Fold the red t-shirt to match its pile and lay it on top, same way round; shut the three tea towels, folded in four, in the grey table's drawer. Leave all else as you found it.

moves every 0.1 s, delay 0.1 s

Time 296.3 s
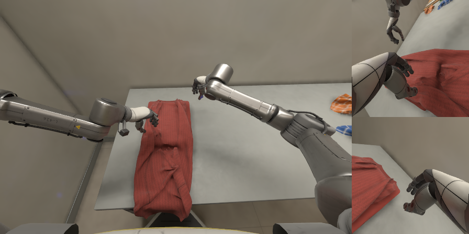C549 R527618400497600509466490594033t515526634i525575635m507575635r489575631e603587312 L463623345508599509429513431041t514478634i525421635m506421635r489420631e363539302 E500549

L493499494501494498500
hold
hold
hold
hold
hold
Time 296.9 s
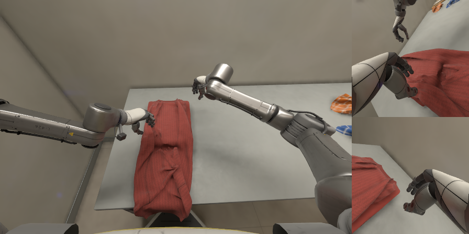C549 R527618400497600509466490594033t515526634i525575635m507575635r489575631e603587312 L461623343510599511433514428041t514478634i525421635m506421635r489420631e361541299 E500549

hold
L501499498
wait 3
B497500500
B488500500
B475500500
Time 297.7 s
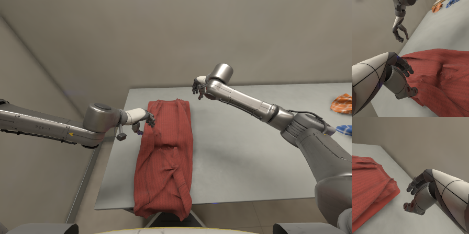C549 R527618399497600509466491594033t515526634i525575635m507575635r489575631e603586312 L461623343510599510432514428041t514478634i525421635m506421635r489420631e361541299 E500549

B462500500
B451500500
B442500500
B438500500
B436500500
